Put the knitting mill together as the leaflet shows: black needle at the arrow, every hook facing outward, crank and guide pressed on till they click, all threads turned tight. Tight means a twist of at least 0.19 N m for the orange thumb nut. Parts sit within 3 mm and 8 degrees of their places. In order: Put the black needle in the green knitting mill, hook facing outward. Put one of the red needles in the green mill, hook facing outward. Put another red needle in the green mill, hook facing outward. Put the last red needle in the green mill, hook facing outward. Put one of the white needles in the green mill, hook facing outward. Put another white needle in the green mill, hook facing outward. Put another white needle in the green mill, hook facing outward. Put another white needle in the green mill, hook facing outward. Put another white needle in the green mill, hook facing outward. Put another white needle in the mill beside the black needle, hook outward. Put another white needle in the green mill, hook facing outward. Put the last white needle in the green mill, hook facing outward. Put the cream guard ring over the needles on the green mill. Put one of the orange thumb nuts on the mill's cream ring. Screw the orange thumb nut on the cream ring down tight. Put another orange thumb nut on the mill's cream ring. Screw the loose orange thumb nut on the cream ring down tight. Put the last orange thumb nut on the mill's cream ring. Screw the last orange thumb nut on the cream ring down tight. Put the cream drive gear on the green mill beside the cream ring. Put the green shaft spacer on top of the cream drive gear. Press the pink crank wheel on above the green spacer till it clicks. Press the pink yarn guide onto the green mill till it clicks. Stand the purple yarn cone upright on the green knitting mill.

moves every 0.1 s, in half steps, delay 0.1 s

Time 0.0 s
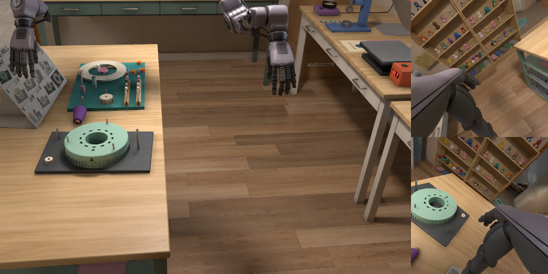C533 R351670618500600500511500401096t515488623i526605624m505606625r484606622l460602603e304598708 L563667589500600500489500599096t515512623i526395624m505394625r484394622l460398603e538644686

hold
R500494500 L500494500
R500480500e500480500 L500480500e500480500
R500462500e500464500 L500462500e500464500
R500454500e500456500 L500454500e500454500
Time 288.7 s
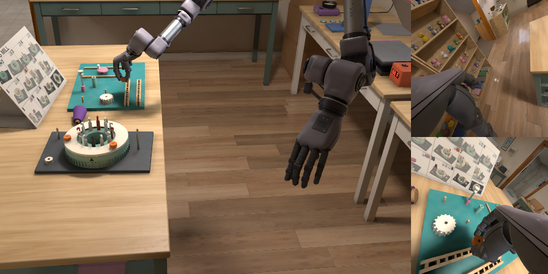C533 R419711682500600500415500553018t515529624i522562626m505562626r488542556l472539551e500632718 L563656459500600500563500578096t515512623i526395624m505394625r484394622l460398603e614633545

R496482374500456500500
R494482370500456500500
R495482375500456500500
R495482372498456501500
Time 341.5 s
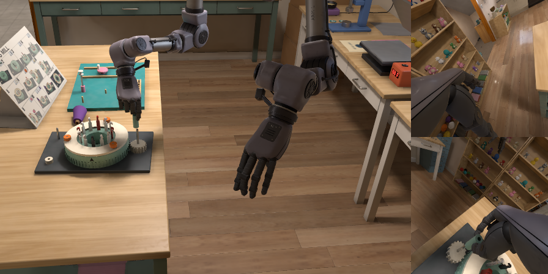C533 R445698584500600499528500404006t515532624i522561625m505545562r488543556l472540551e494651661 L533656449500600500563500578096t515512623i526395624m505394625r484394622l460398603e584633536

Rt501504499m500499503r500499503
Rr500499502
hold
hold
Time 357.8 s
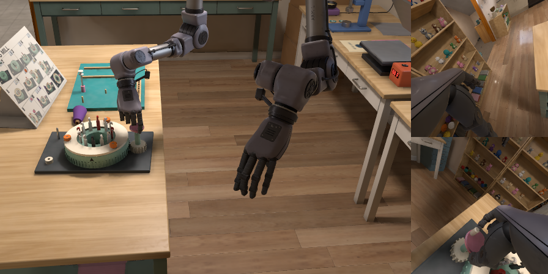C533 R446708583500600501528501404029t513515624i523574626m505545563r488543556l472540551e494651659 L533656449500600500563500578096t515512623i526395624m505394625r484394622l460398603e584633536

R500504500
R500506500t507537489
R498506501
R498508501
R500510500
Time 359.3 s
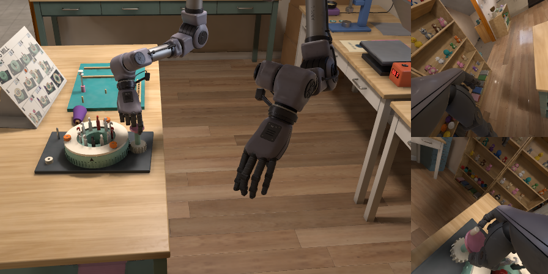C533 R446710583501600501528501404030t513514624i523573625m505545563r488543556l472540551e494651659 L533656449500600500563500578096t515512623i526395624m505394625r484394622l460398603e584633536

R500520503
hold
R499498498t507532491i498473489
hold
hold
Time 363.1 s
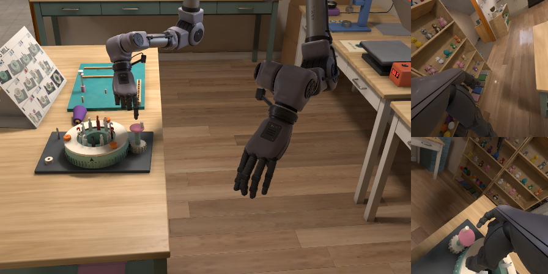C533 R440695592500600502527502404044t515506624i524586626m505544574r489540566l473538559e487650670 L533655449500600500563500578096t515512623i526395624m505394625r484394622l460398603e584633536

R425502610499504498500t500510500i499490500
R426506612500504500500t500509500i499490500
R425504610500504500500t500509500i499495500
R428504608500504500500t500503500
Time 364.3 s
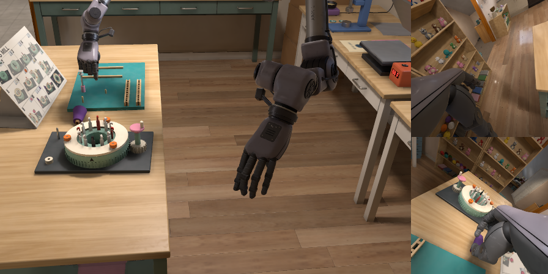C533 R395696659500600500498500400006t516531622i522560623m505543573r489540565l473538558e435589718 L533655449500600500563500578096t515512623i526395624m505394625r484394622l460398603e584633536

R430502604499534498500
R431502605497536500500
R438504595498532501500
R446506582500528500500
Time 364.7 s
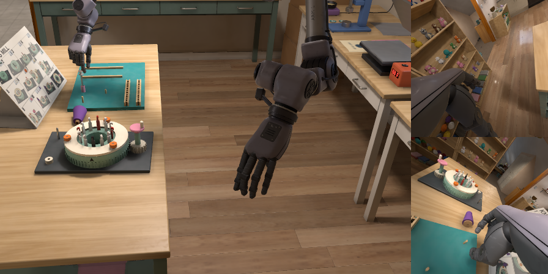C533 R380697681500600499473499404019t515523624i523570625m505543574r489540566l473538560e434588717 L533656449500600500563500578096t515512623i526395624m505394625r484394622l460398603e584633536

R463512557500520500500
R480520530
R493518510
R498510501
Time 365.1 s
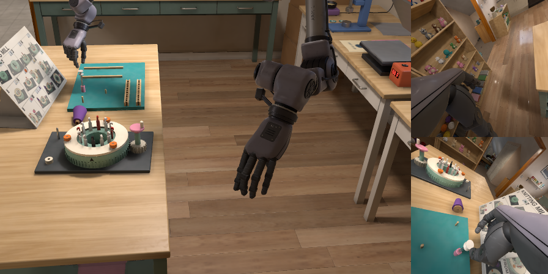C533 R371699694500600499460499408019t515522624i523570625m505543574r489540566l473538560e437596716 L533656449500600500563500578096t515512623i526395624m505394625r484394622l460398603e584633536

hold
R500500500500502500500
hold
hold
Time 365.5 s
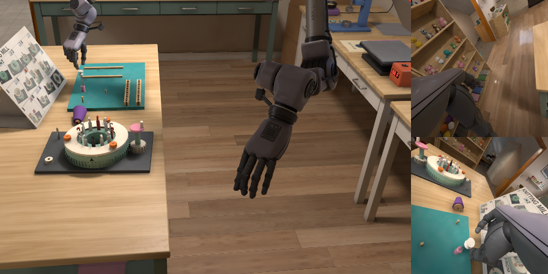C533 R371700694500600499459499409019t515522624i523570625m505543574r489540566l473538560e437598715 L533656449500600500563500578096t515512623i526395624m505394625r484394622l460398603e584633536

hold
R499520498
R499538496
R501544494
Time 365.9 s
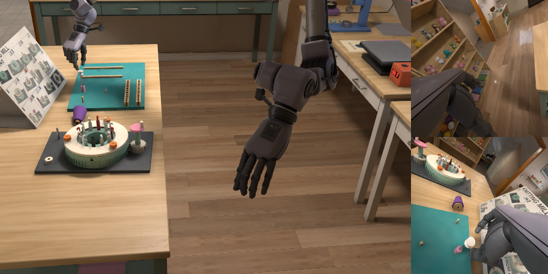C533 R371703694500600499459499409019t515522624i523570625m505543574r489540566l473538560e437599715 L533656450500600500563500578096t515512623i526395624m505394625r484394622l460398603e584633536

R499534498
R500520500
hold
hold
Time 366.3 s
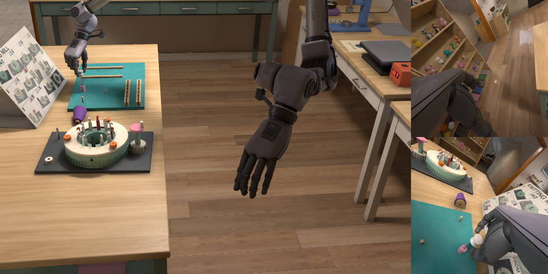C533 R371709693500600499459499409019t515522624i523570625m505543574r489540566l473538560e439608709 L533655449500600500563500578096t515512623i526395624m505394625r484394622l460398603e584633536

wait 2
Rt500504500i500498500
Rt500506500i500496500
hold
Rt500504500i500496500
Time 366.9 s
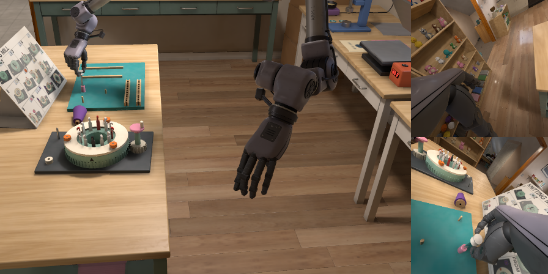C533 R371709693500600499459499409014t515527624i522567625m505543574r489540566l473538560e439608709 L533656449500600500563500578096t515512623i526395624m505394625r484394622l460398603e584633536

Rt500504500i500496500
Rt500504500i500496500
Rt500504500i500496500
Rt500504500i500496500
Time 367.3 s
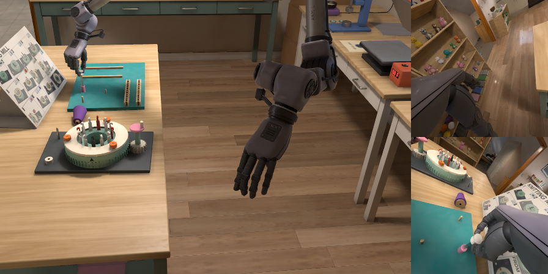C533 R371709693500600499459499409007t515531624i522563625m505543574r489540566l473538560e439608709 L533656449500600500563500578096t515512623i526395624m505394625r484394622l460398603e584633536

Rt500504500i500496500
Rt500501500i500499500
Rt501506498i500493498m500500499r500500499l500500499
Rm500500497r500500497l500500498
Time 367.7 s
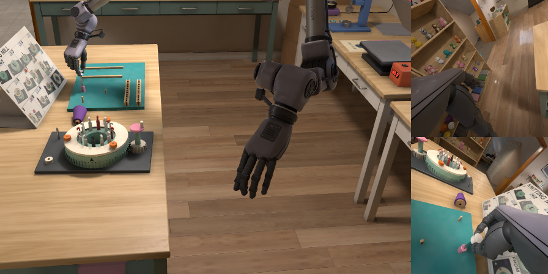C533 R371709693500600499459499409004t515533625i522561626m505543574r489540566l473538560e439608709 L533656449500600500563500578096t515512623i526395624m505394625r484394622l460398603e584633536

Rt501509497i500491497l500500497
Rt501509498i499491497m500500497r500500497
Rt501510497i499490496m500500497r500500497l500500498
Rt501511497i499489496m500500497l500500498
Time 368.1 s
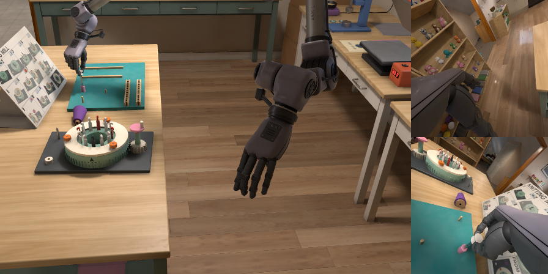C533 R371709693500600499459499409002t515535624i522559625m505543571r489540563l473538557e439608709 L533656449500600500563500578096t515512623i526395624m505394625r484394622l460398603e584633536

Rt502512497i499488496m500500497r500501498
R498490501t503513496i499488496m500500497r500501498l500501498
R498474501t503514496i499486495r500501498
R494462492t504515495i499485494m500501498r500501498l500501498
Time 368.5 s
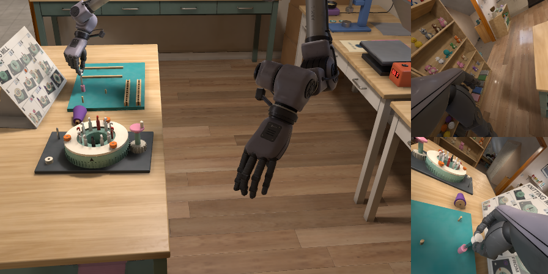C533 R371707693500600499459499409001t514535624i521559625m505543567r488541560l473538554e439608710 L533655449500600500563500578096t515512623i526395624m505394625r484394622l460398603e584633536

R488458474500498500500
R474468445498498501500t504516494i499484493m500501498r500501498l500501498
R458484412497500502500
R448496389496502505500
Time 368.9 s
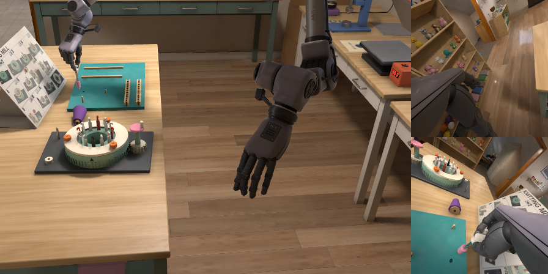C533 R367700686499600499460498408001t514536624i521558625m505544565r488542557l472539552e437600713 L533656450500600500563500578096t515512623i526395624m505394625r484394622l460398603e584633536

R447500377498504507500m500500498r500501499l500501499
R451500380499506506500
R454500377501510504500
R461500372501512504500
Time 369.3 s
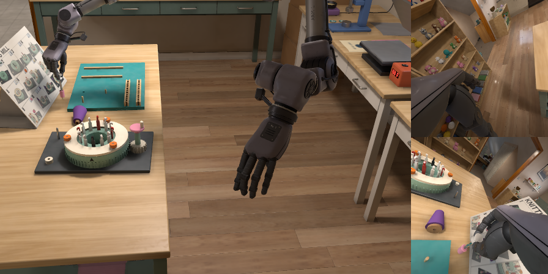C533 R357700661496600497457496410001t514535624i521558625m505545563r488543556l472540551e436612702 L533656449500600500563500578096t515512623i526395624m505394625r484394622l460398603e584633536

R468500369501514504500
R480502368501516504500
R490502368500516503500
R500500368498516501500
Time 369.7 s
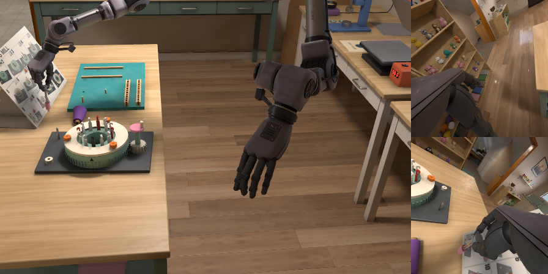C533 R351700634494600498448495415001t514535624i521558625m505545562r488543556l472540551e436624684 L533656449500600500563500578096t515512623i526395624m505394625r484394622l460398603e584633536

R508500370498514501500
R517500371500514500500
R527500368500514500500
R534498374500512500500
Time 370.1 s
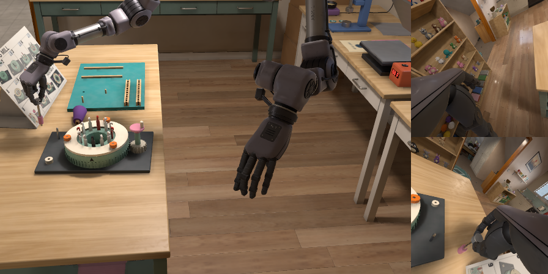C533 R353700607494600498439495421001t514536624i521558625m505545562r488543556l472540551e440632664 L533655449500600500563500578096t515512623i526395624m505394625r484394622l460398603e584633536

R542498378499510498500
R547496381499510498500
R554494384499508498500
R555496393499506498500
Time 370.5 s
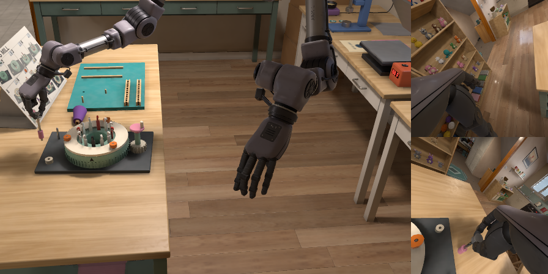C533 R362699582495600497433495426001t514536624i521558625m505545562r488543556l472540551e446636645 L533656449500600500563500578096t515512623i526395624m505394625r484394622l460398603e584633536

R550494406499506498500
R537502433499504498500
R523514463
R509518486
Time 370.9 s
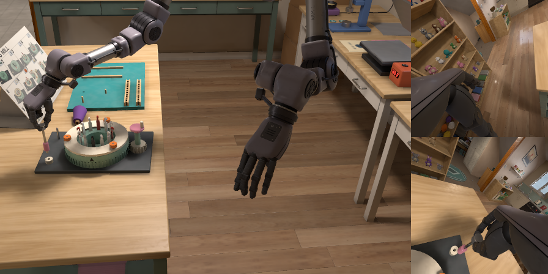C533 R371699564497600496431495428001t514536624i521558625m505545562r488543556l472540551e453636631 L533655449500600500563500578096t515512623i526395624m505394625r484394622l460398603e584633536

R503510498
Rt505516495
hold
hold
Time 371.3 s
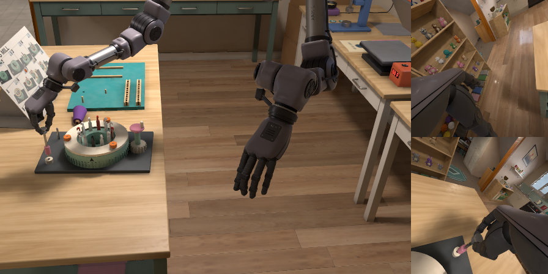C533 R372701564497600496431495428001t515535624i521558625m505545562r488543556l472540551e453636629 L533656449500600500563500578096t515512623i526395624m505394625r484394622l460398603e584633536

hold
hold
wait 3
R499502498
hold
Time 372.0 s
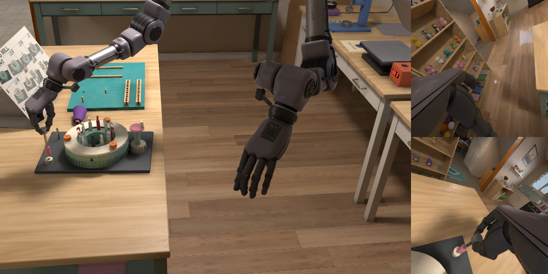C533 R372701564497600496431495428001t515535624i521558625m505545562r488543556l472540551e453636629 L533656449500600500563500578096t515512623i526395624m505394625r484394622l460398603e584633536

R499504496
R499504496
R499506496
R499508498501500502500
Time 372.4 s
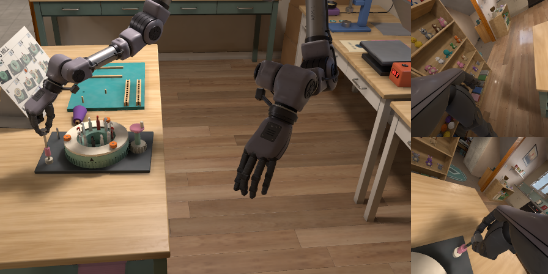C533 R372702563497600496431495428001t515535624i521558625m505545562r488543556l472540551e453635628 L533655449500600500563500578096t515512623i526395624m505394625r484394622l460398603e584633536

R499510498
R500512500
R500510500
R500512500
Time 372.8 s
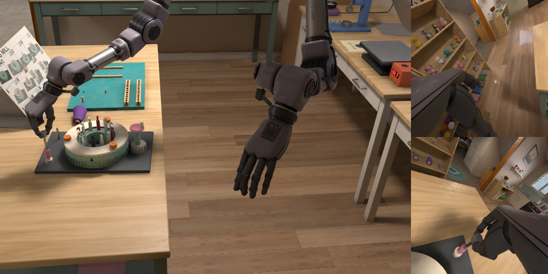C533 R372704563496600497431495428001t515535624i521558625m505545562r488543556l472540551e453634627 L533655449500600500563500578096t515512623i526395624m505394625r484394622l460398603e584633536

R500510500
R500504500
hold
hold
hold
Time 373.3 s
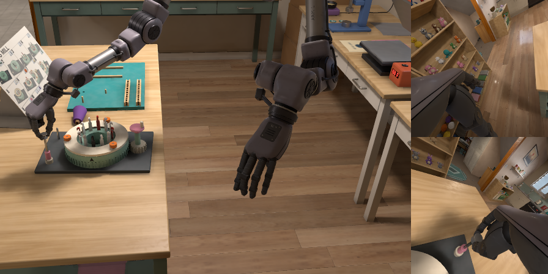C533 R372706563496600497431495428001t515535624i521558625m505545562r488543556l472540551e452634626 L533656449500600500563500578096t515512623i526395624m505394625r484394622l460398603e584633536

R500502500
R500504500
R500504500
R501506502
R501508502
R501510502
R503512500
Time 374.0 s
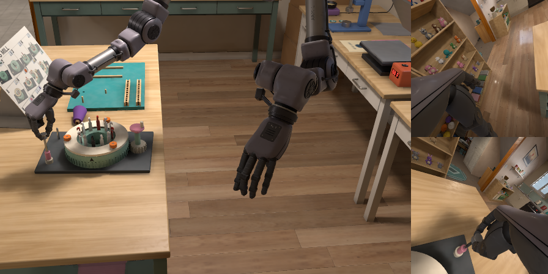C533 R371706563496600497431495428001t515535624i521558625m505545562r488543556l472540551e452634626 L533655449500600500563500578096t515512623i526395624m505394625r484394622l460398603e584633536

R504514502
R505516504
R505518504
R505518504t504514496i499488496
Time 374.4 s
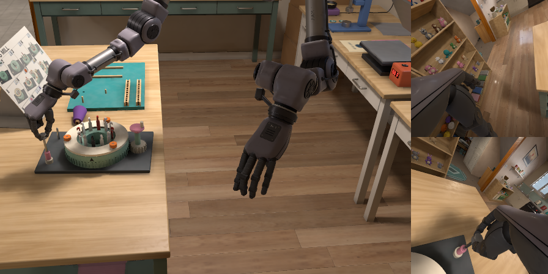C533 R371706562496600497431495428001t515535624i521558625m505545562r488543556l472540551e452633626 L533656449500600500563500578096t515512623i526395624m505394625r484394622l460398603e584633536

R505520504t501508498i499493498m500500502r500499501l500499501
R504500502t501506498i500495498m500500503r500499502l500499502
Rm500499504r500499503l500499503
Rt501507498i499493498m500499503r500499503
